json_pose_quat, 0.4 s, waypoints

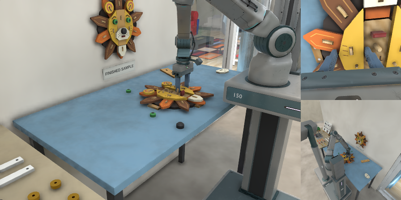R 94 -369 856, 0 0 -100, 100 -2 0, 64. Base. Camera 1110 276 1302, -71 -59 -39, -64 77 -1
{"arm": {"position": [0.094, -0.369, 0.856], "rotation": [0.001, -0.712, -0.702, -0.001], "gripper": 0.064}, "base": [0.000, 0.000, 0.000]}

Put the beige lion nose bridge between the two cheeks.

{"arm": {"position": [0.089, -0.374, 0.887], "rotation": [0.000, -0.715, -0.699, -0.001]}}
